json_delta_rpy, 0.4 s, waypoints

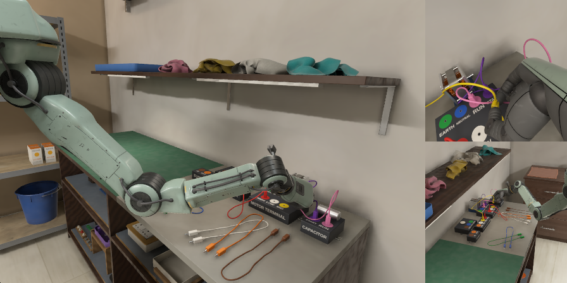R 710 -390 80, 45 60 -66, 71 -69 -15, 0, tips 24 42 128, 24 68 131, 8 54 75, -13 52 67. Base. Camera -25 -810 468, 65 72 -25, 75 -66 3

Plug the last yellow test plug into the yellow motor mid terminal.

{"arm": {"position": {"x": 0.9, "y": 1.0, "z": -10.0}, "rotation": {"roll": -0.2, "pitch": -0.2, "yaw": -0.6}, "thumb": {"thumb_x": -0.5, "thumb_y": 8.0, "thumb_z": -3.5}, "index": {"index_x": 1.5, "index_y": -8.5, "index_z": -4.5}, "middle": {"middle_x": 0.0, "middle_y": 0.0, "middle_z": -0.1}, "ring": {"ring_x": 0.0, "ring_y": 0.0, "ring_z": -0.1}}}
